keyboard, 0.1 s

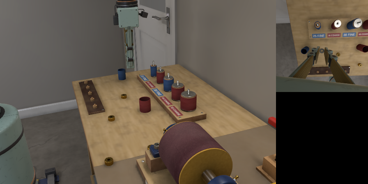R -59 385 1193, -2 100 -1, 12 -1 -99, 23. Base. Camera 1300, -3 41 91, 100 6 0

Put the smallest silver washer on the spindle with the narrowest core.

> d21 r4 w9 x5
